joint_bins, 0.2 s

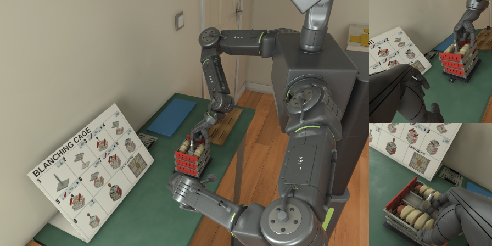R joints 86 28 -124 129 30 -72 143, 379 -34 111, -8 34 -94, 95 -26 -17, 21, tips 12 16 104, 13 63 106, 6 37 60, -9 34 53, -18 34 47. L joints 48 76 -78 116 106 -28 -24, 399 205 133, -15 -34 -93, -70 70 -14, 18, tips 14 -18 90, 14 -61 91, 5 -36 62, -8 -34 56, -18 -33 50. Torso joints 848. Base. Camera 280 813 855, 15 -79 -59, -99 -14 -5

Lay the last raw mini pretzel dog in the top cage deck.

130 129 130 130 131 127 127 66 128 128 128 128 128 128 128 128 128 128 128 128 128 128 128 128 128 128 128 128 128 128 58 128 128 128 128 128 128 128 128 128 128 128 128 128 128 128 128 128 128 128
